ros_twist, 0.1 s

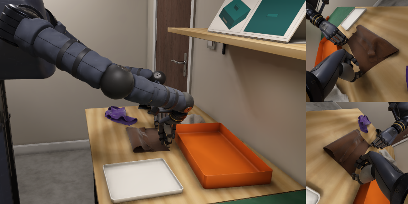R 548 -116 27, 1 -1 -100, -19 98 -1, 22, tips 15 29 124, 21 65 125, 4 65 125, -12 65 121, -27 67 109. L 555 93 26, 0 2 -100, 12 99 2, 10, tips 15 -29 124, 15 -65 126, 6 -43 75, -10 -40 66, -22 -39 60. Base. Camera 265 -1173 520, 20 94 -28, 98 -20 2

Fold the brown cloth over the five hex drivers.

right_twist: {linear: {x: 0.000, y: 0.001, z: -0.021}, angular: {x: 0.00, y: 0.00, z: 0.00}}
right_gripper: {position: 0.022}
right_thumb: {thumb_x: 0.000, thumb_y: 0.000, thumb_z: 0.000}
right_index: {index_x: 0.000, index_y: 0.000, index_z: 0.000}
right_middle: {middle_x: 0.000, middle_y: 0.000, middle_z: 0.000}
right_ring: {ring_x: 0.000, ring_y: 0.000, ring_z: 0.000}
right_little: {little_x: 0.000, little_y: 0.000, little_z: 0.000}
left_twist: {linear: {x: 0.001, y: 0.000, z: -0.020}, angular: {x: 0.00, y: 0.00, z: 0.00}}
left_gripper: {position: 0.010}
left_thumb: {thumb_x: 0.000, thumb_y: 0.000, thumb_z: 0.000}
left_index: {index_x: 0.000, index_y: 0.000, index_z: 0.000}
left_middle: {middle_x: 0.000, middle_y: 0.000, middle_z: 0.000}
left_ring: {ring_x: 0.000, ring_y: 0.000, ring_z: 0.000}
left_little: {little_x: 0.000, little_y: 0.000, little_z: 0.000}
cmd_vel: {linear: {x: 0.000, y: 0.000}, angular: {z: 0.00}}
